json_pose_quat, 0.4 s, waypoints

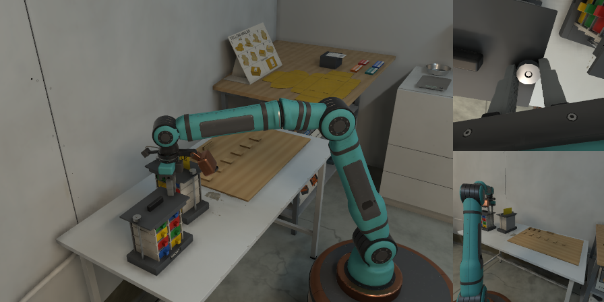R 798 220 211, 0 0 -100, 8 -100 0, 26. Base. Camera 350 1400 1045, 18 -86 -48, -98 -20 -2
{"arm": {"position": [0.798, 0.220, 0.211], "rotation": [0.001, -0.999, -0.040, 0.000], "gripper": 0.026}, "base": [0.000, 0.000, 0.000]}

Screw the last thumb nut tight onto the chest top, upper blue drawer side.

{"arm": {"position": [0.798, 0.220, 0.210], "rotation": [0.000, -0.933, 0.360, 0.000], "gripper": 0.016}}
